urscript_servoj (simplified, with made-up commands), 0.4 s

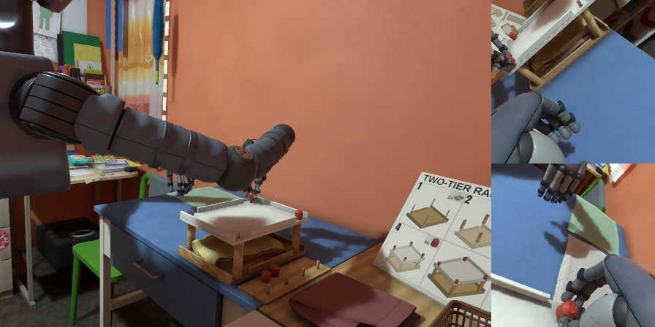R joints 68 26 -55 60 90 -78 -54, 648 -139 142, 0 0 -100, 21 98 0, 14, tips 14 32 124, 24 61 125, 6 60 125, -10 43 56, -22 41 51. L joints 71 42 -78 82 107 -65 -58, 555 144 97, 0 0 -100, -1 100 0, 36, tips 15 -22 124, 21 -72 125, 4 -72 125, -12 -73 122, -27 -74 109. Torso joints 673. Base. Camera -139 -875 432, 70 69 -18, 71 -70 7
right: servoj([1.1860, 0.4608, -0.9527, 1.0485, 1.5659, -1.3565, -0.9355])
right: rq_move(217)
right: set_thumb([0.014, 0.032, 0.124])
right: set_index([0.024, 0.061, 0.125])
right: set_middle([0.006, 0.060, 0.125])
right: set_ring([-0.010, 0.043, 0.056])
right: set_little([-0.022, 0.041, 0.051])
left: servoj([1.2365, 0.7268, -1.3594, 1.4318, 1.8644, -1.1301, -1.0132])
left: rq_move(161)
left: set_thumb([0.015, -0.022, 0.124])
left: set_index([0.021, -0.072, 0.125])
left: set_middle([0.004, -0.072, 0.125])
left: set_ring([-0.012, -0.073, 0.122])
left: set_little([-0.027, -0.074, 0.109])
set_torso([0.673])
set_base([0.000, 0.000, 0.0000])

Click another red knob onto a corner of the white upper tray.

right: servoj([1.1731, 0.4577, -0.9532, 1.0413, 1.5612, -1.3445, -0.9475])
right: rq_move(254)
right: set_thumb([0.016, 0.043, 0.121])
right: set_index([0.023, 0.055, 0.124])
right: set_middle([0.006, 0.055, 0.123])
right: set_ring([-0.011, 0.043, 0.055])
right: set_little([-0.021, 0.041, 0.051])
set_base([0.000, 0.000, -0.0001])
